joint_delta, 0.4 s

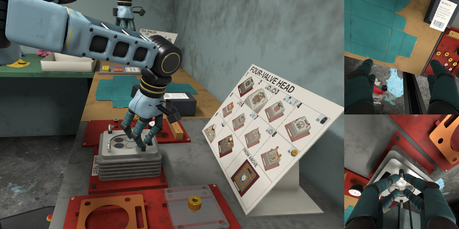R joints 30 92 -44 104 -76 79 -14, 366 -418 916, -11 25 -96, -92 -39 0, 7, tips 18 -12 131, 19 12 131, -19 11 131, -19 -11 131. L joints 104 32 -90 84 -79 98 -37, 518 134 1090, 0 0 -100, 0 -100 0, 112, tips 19 66 131, 19 -66 131, -19 -66 131, -19 66 131. Torso joints 715. Base. Camera 155 -934 1213, 47 80 -38, 87 -48 7

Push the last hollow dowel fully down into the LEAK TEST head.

R491491493495491486497499t500500500i500500500m500500500r500500500 L500499500500500500500500 B500500500
